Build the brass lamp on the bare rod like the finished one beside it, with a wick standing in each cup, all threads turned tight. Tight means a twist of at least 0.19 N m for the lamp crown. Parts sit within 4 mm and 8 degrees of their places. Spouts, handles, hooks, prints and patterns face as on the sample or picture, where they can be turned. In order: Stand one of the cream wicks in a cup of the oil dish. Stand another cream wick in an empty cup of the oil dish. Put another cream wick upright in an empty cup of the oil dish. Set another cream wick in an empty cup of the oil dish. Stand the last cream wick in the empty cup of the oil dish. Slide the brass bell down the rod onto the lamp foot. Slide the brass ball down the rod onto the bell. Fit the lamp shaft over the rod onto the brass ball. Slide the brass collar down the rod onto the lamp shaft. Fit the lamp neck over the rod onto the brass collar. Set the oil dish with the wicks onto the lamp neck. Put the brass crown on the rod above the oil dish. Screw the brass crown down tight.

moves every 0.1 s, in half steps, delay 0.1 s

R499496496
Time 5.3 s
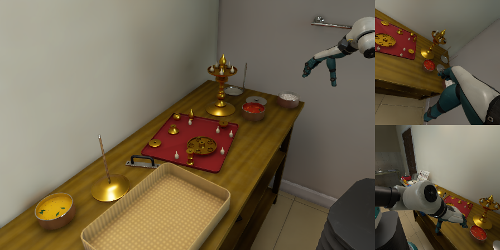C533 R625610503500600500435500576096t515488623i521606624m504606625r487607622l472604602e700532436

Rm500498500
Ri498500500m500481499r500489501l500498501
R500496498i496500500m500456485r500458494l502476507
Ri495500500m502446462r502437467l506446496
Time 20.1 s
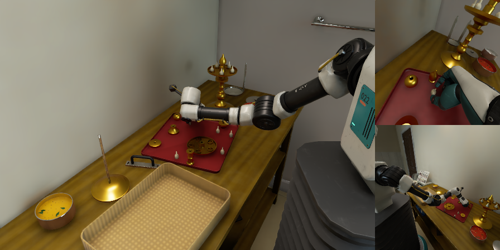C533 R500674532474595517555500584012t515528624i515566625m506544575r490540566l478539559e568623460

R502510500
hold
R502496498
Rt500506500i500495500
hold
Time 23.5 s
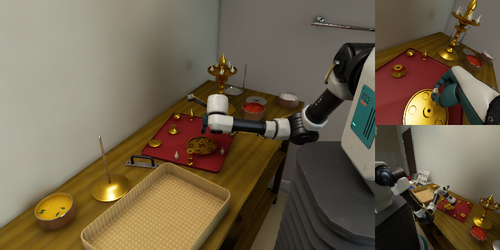C533 R516664495470595509528500596004t515533624i516560625m507544566r490541560l478541554e600637456

R534508418500478500500
R522514447500482500500
R513518467500486500500
R504512488500492500500
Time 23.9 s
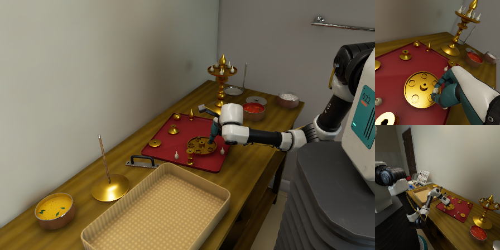C533 R522666481469595505514500599004t515533624i516560625m507544566r490541560l478541554e610642446

hold
hold
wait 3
R498498498
hold
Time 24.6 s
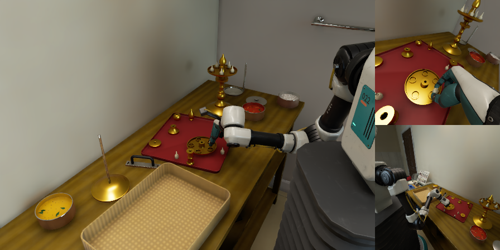C533 R522668480469595504512500599004t515533624i516560625m507544566r490541560l478541554e612642445

R496500497
R498498498
hold
hold
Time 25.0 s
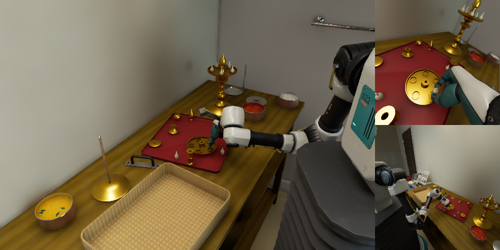C533 R522668480469595504512500599004t515533624i516560625m507544566r490541560l478541554e612642445

R500504498
R500512498
R500520498
R500522498
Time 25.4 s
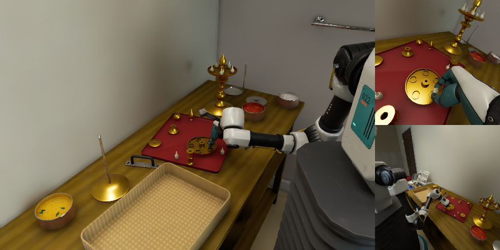C533 R522670480469595504512500599004t515533624i516560625m507544566r490541560l478541554e612643444

R498520498t501507498i500495499r499501499
R500516498t501505498i500496499r500501499
R500508498t500502500i500499500r501500500
Rt500498500i500500499r500499501
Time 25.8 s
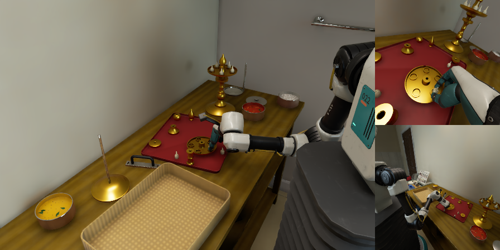C533 R522674480469595504512500599004t515533624i515561625m507544566r491542559l478541554e613643443

Rt500497500i500502499
Ri500502500
hold
Ri500500501
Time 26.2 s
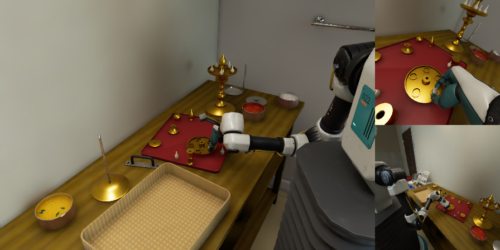C533 R522674480469595504512500599007t515531624i516563625m507544566r490541560l478541554e613643443

Ri500499500
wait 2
R498486498
R502472500t500497500i500502500
R511452510500500498500t500496500i500503500m500500502r500500501l500500501
R525444522499504496500t500497500r500500502l500500502
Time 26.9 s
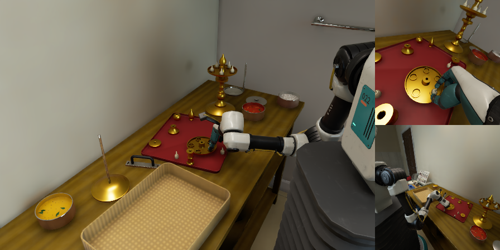C533 R522672480469595504512500599008t515530624i516563625m507544566r490541560l478541554e612643444

R546454545497510492500m500500502
R566474562496514485500m500500502r500500502l500500502
R576488574496516483500i500501500m500500502r500500502
R577494572496516483500m500500502r500500502l500500502
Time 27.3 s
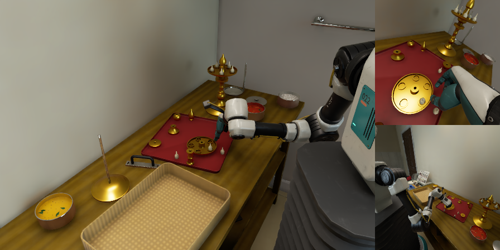C533 R532664490475597504518501598012t515527624i516565625m507544569r490540563l478541556e620631466

R569498566496518483500m500500502r500500502
R564506562497518481500i499500500m500500502r500500502
R544514545496516485500m500500502r500500502l501499501
R527518526498512488500m499500502
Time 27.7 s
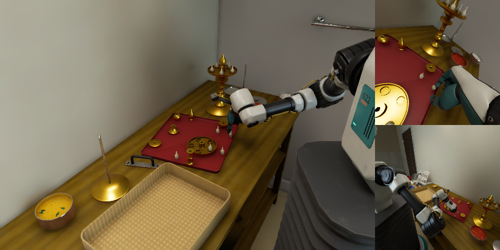C533 R544665501485599504528500596013t515527624i515566625m507544571r490540565l478541558e624612484

R509514507m499500502
Rm500500502l500499501
hold
Rm500500501
